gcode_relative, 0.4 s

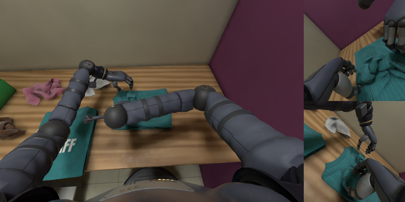R 411 106 86, 1 -2 -100, 100 4 1, 41, tips 15 19 124, 21 75 125, 4 75 125, -13 75 122, -27 77 109. L 598 109 81, 0 -26 -97, -12 96 -26, 40, tips 15 -19 124, 21 -74 125, 4 -74 125, -13 -75 122, -28 -77 109. Base. Head -5 54. Camera 123 -6 610, 58 -5 -81, -8 -100 0

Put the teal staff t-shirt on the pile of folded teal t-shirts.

T1 G91 G1 X-7.6 Y-51.1 Z39.8 A1.0 B0.2 C3.2 S40.7
T2 G91 G1 X4.6 Y3.0 Z27.3 A4.1 B-0.1 C0.0 S40.0
